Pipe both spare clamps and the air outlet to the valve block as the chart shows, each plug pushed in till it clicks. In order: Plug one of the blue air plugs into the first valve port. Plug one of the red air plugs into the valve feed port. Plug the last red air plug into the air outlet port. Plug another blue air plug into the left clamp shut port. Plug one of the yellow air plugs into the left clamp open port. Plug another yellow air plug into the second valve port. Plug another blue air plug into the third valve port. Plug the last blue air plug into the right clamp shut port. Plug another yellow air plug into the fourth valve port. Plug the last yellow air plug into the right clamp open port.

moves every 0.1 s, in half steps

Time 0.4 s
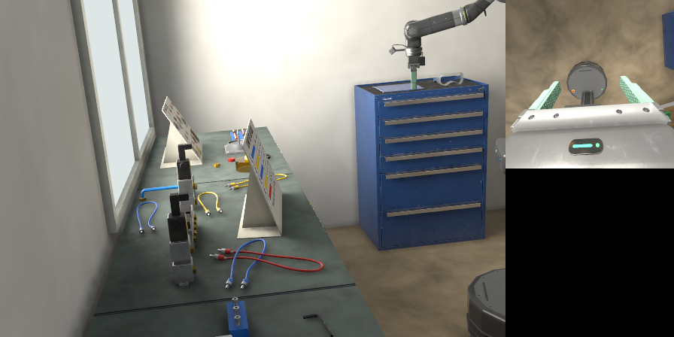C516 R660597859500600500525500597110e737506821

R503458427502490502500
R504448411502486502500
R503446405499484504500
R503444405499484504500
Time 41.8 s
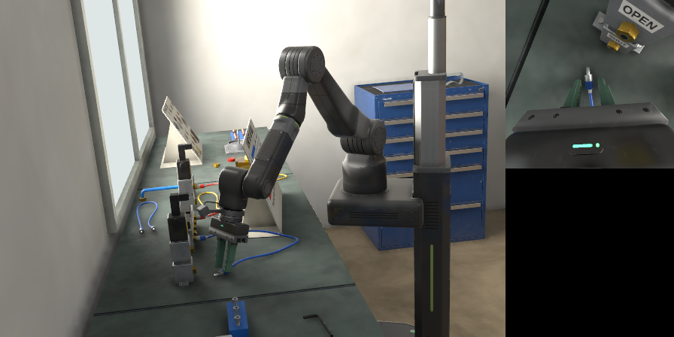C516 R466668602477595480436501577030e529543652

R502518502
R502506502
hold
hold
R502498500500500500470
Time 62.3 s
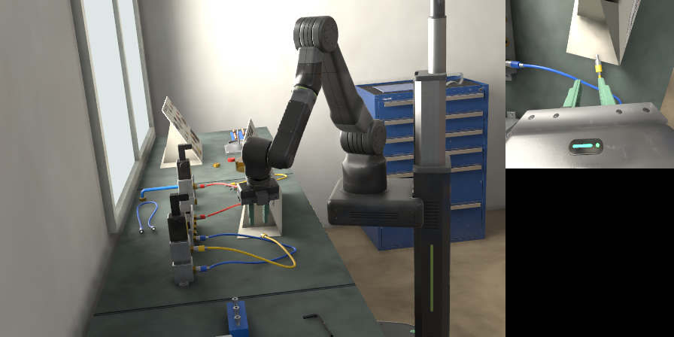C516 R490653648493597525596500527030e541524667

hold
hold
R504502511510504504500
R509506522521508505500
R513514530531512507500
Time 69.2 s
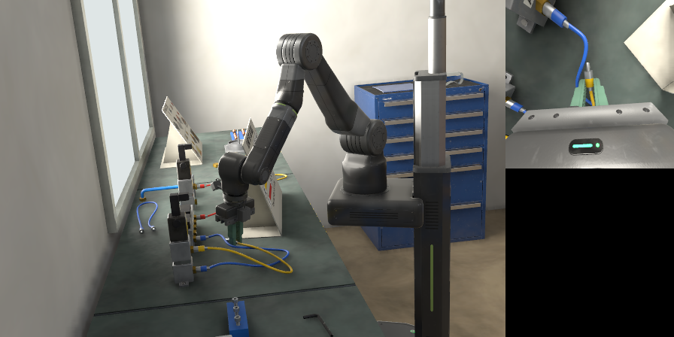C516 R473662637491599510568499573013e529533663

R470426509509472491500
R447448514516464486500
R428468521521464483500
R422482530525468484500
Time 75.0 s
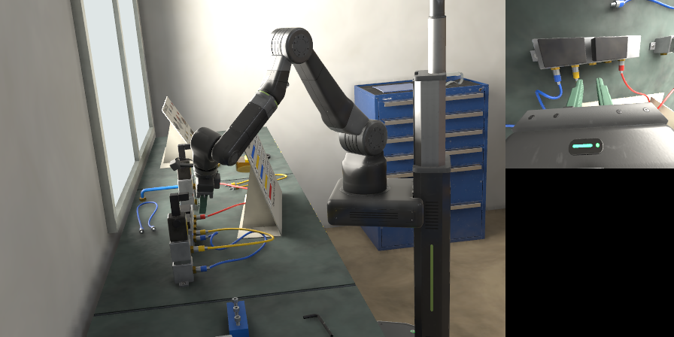C516 R449645663481593532491466594023e523531674

R484474497498496498500
R456474495497488491500
R430482493498480486500
R417490497499470484500
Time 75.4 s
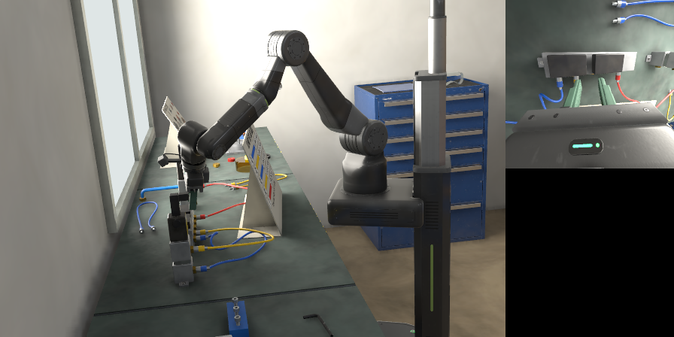C516 R442640661483594530483467593030e519534674

R421496501498462486500
R432498507495454491500
R444498511495448493500
R455498515495446495500
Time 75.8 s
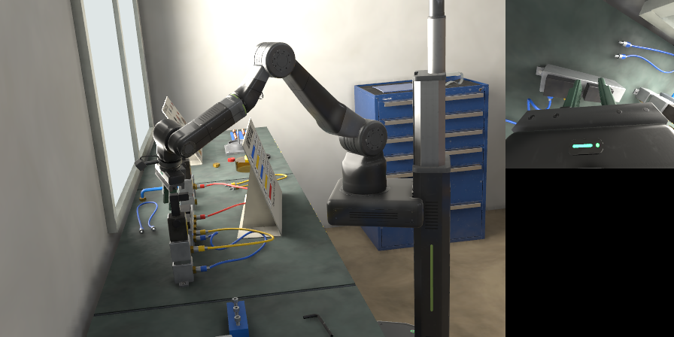C516 R423640662484596522448473581030e510540676

R465498519492446497500
R472498524492446499500
R477498527492446499500
R481500527492446497500
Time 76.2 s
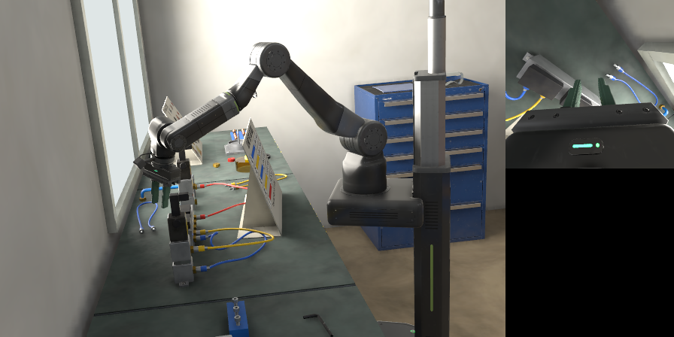C516 R416640667480598509419479554030e507540682

R483502530492446497500
R484506534494446497500
R484508538495444495500
R481512542497444495500
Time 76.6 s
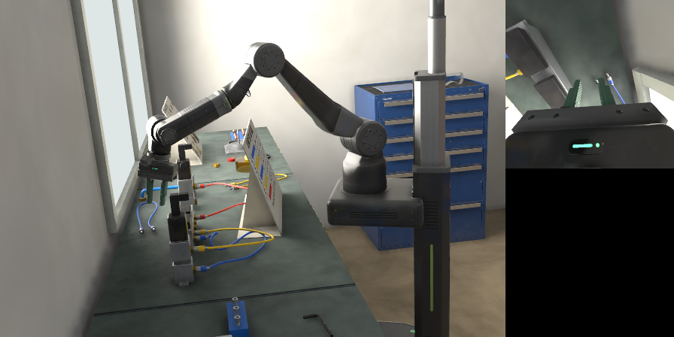C516 R413641673481598497404482522030e504541689

R480516547499446496500
R480522551501448496500
R478526551503450496500
R478528547505456497500
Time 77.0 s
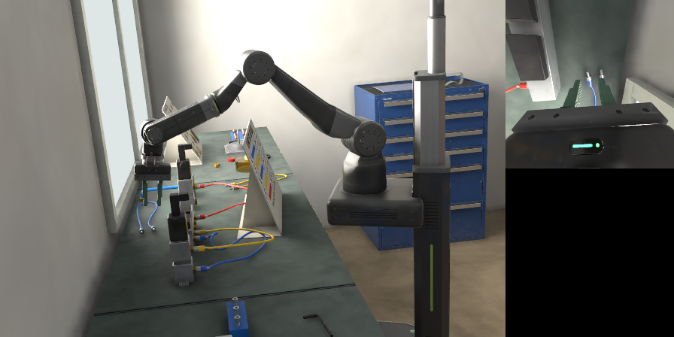C516 R407647685489599490403487477030e497547696

R481530542504464499500
R487526530502476500500
R493518517502488500500
R499508506
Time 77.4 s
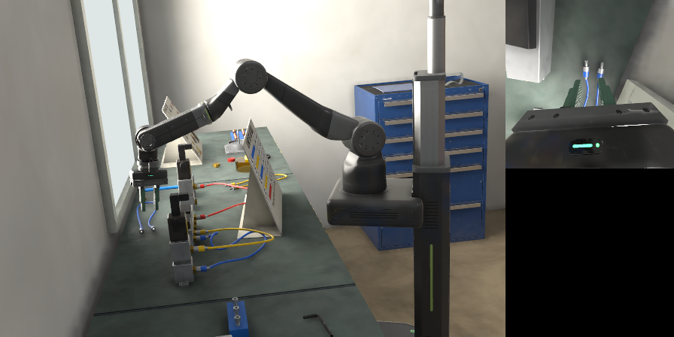C516 R403653691492599490410488459030e492553698

hold
hold
hold
R504502503499512496500
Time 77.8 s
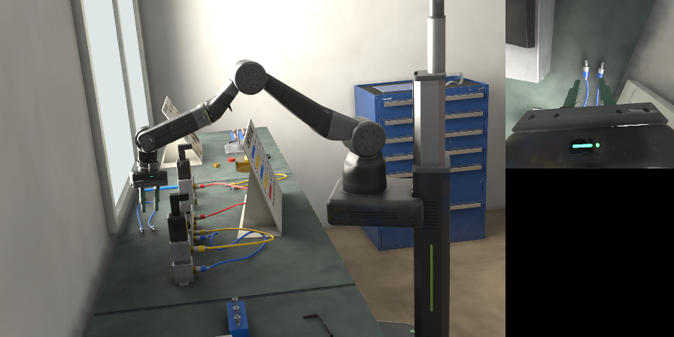C516 R403653691491599491410488459030e491553698

R504506501497526491500
R504516499494536487500
R506526499492542485500
R506538501494536487500
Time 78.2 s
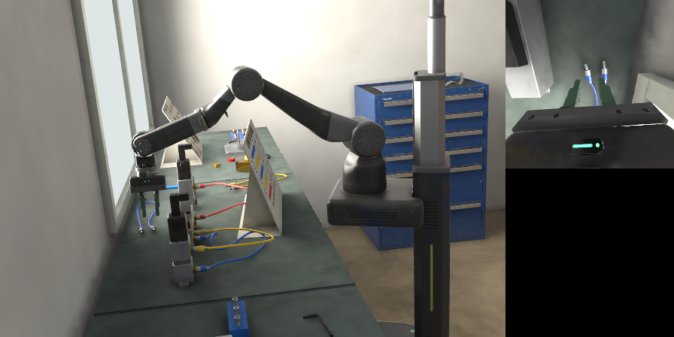C516 R404658691499599488401497487030e489558699

R504544501495522491500
R504546501497512495500
R502540500
R502530500
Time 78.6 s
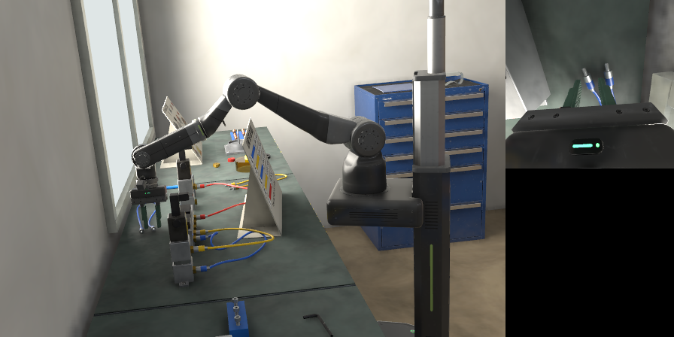C516 R404668691501599486400500495030e485564699

R502516500500500500469
R502506502
hold
hold
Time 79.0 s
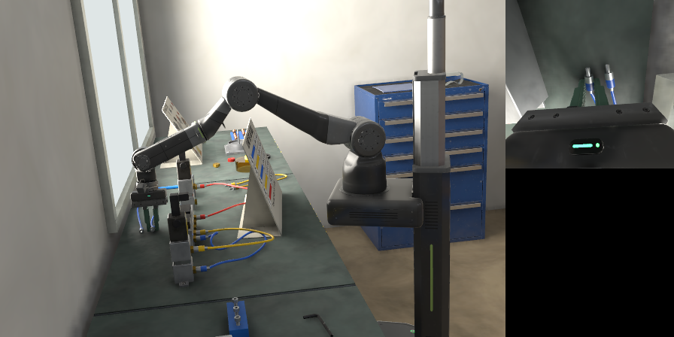C516 R404670691501599486400501495014e484566699

hold
hold
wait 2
R504482499
R505464493500504500500
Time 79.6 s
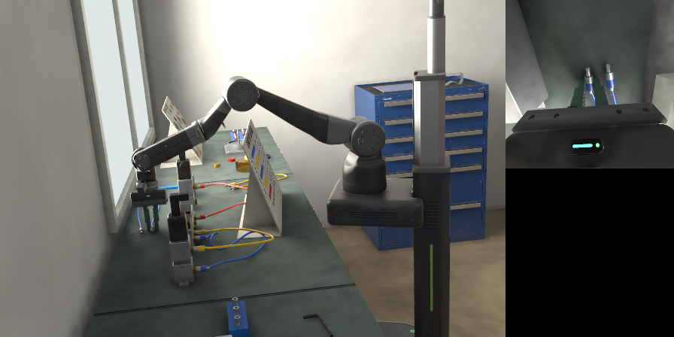C516 R404669691501599486400501495014e485565699

R508440475500512498500
R513424458503518496500
R517420444503524494500
R522426437503530494500
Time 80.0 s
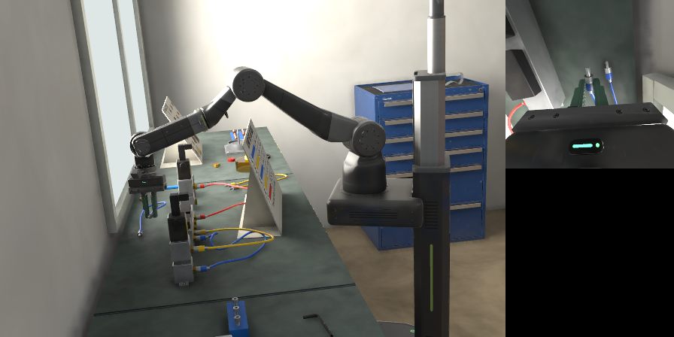C516 R406654682502599487400503508014e490557695

R527432433503532492500
R535434435503534492500
R540434440501536492500
R549434447502536490500
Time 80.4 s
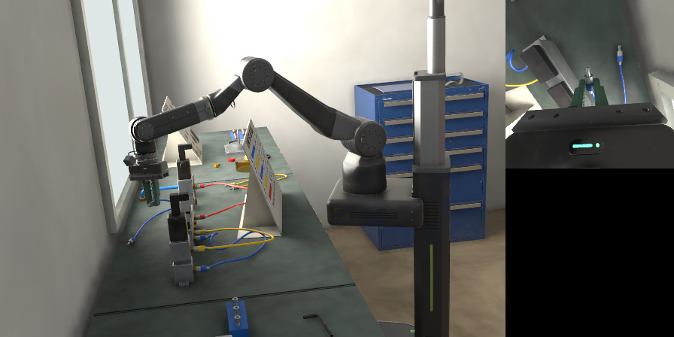C516 R412641669504599489405507531014e497549688

R558438455502536490500
R565444464502538490500
R575454478502540488500
R579468488500542488500
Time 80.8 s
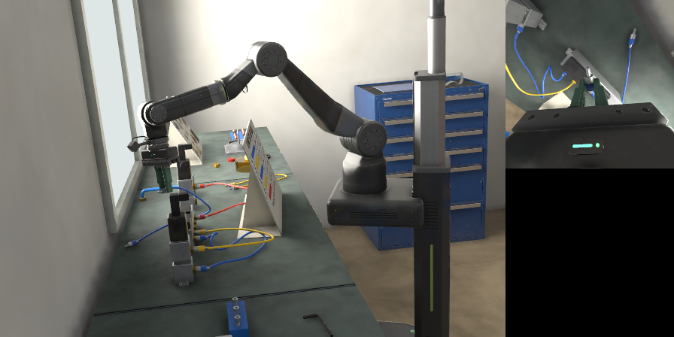C516 R427628659508599488421514560014e508538686

R579490501498544489500
R579512511498544489500
R572536520498542489500
R561552524497542491500
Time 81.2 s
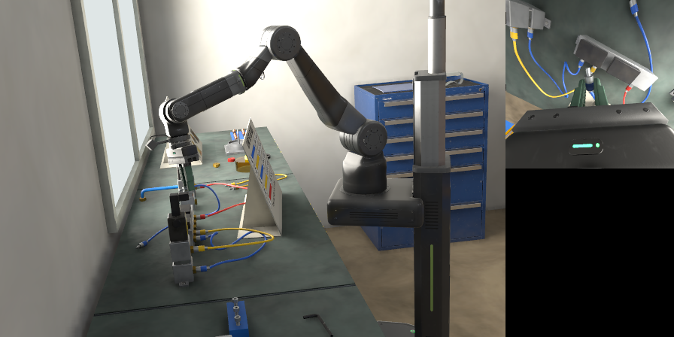C516 R443630661511598483446520582014e517529689

R552564529497540493500
R548572530495538495500
R540580529494536497500
R532582527496534497500
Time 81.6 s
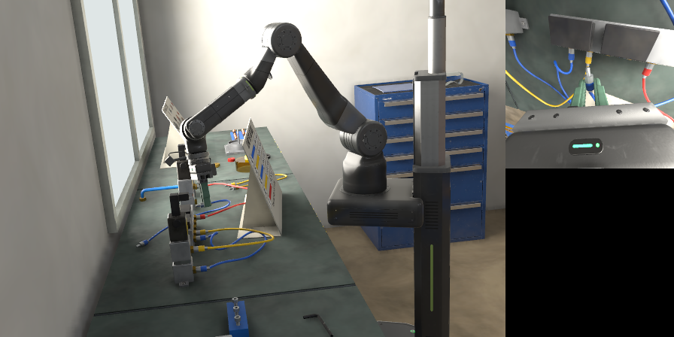C516 R453646667509597476474525593014e517528692

R518580525496528497500
R507570521496522497500
R498550514498514500500
R495528505
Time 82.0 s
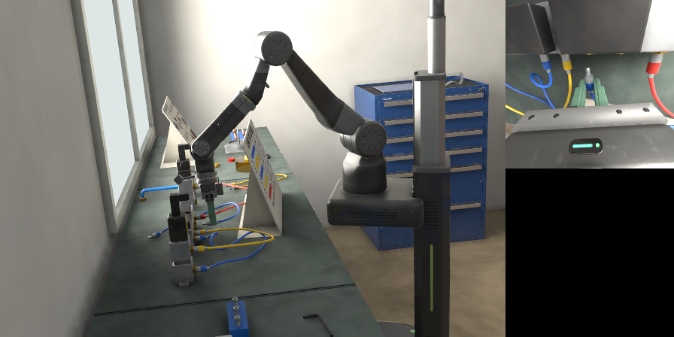C516 R455661671507596473490528596014e510533692

R498512502500502500500
R500502502
hold
hold
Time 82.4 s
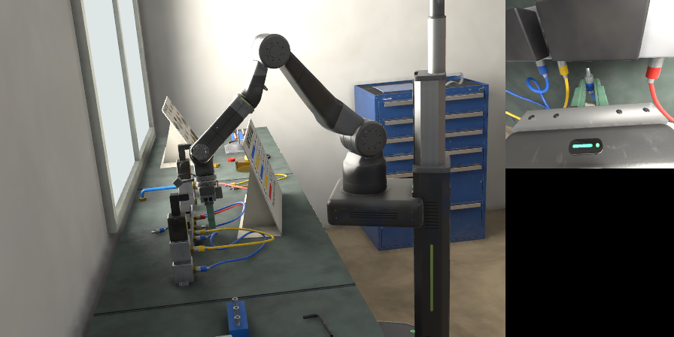C516 R454664671506596473492528596014e509534692

R496496501
R489494502
R488496502
R486498500
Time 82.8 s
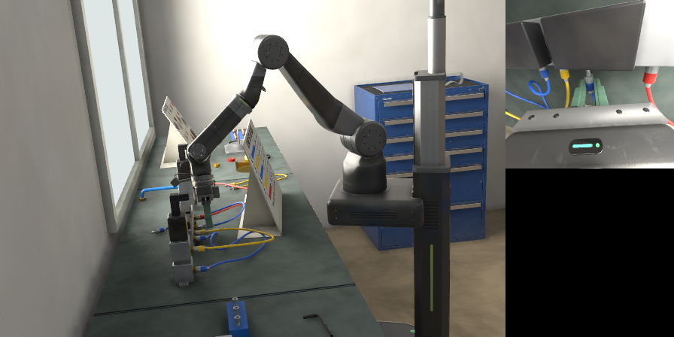C516 R452663671506596473491528596014e508535692

R486498500
R484496499
R484496499
R478496498
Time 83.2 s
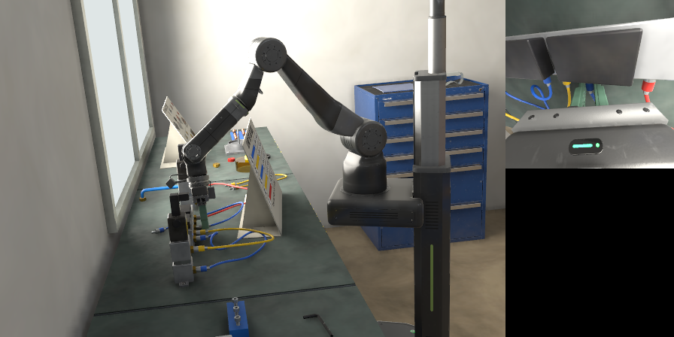C516 R448664671507596473491527596014e506537692

R476496500
R476496500
R476496500
hold
